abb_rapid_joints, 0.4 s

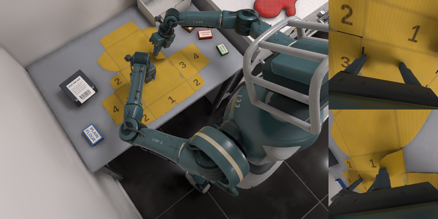R joints 71 14 -81 56 -90 65 -137, 584 -14 54, 5 42 -91, -9 -90 -42, 0. L joints 59 22 -70 76 61 -89 43, 518 117 15, 1 0 -100, -9 -100 0, 92. Torso joints 423. Base. Camera 62 410 1121, 25 -23 -94, -67 -74 1
T_ROB_R: MoveAbsJ [70.9,13.7,-80.5,55.8,-90.0,65.3,-137.5], vmax, fine, tool0;
T_ROB_R: g_MoveTo 0.0;
T_ROB_L: MoveAbsJ [59.5,22.5,-70.4,75.7,61.1,-88.9,43.2], vmax, fine, tool0;
T_ROB_L: g_MoveTo 91.7;
Set_torso [423.2];
Set_base [0.0,0.0,0.0];

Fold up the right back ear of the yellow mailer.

T_ROB_R: MoveAbsJ [74.5,20.1,-82.1,71.9,-93.5,67.8,-114.9], vmax, fine, tool0;
T_ROB_L: MoveAbsJ [58.3,22.3,-71.1,74.1,60.9,-87.5,42.2], vmax, fine, tool0;
T_ROB_L: g_MoveTo 92.0;
Set_torso [422.0];
Set_base [-0.2,0.0,0.0];
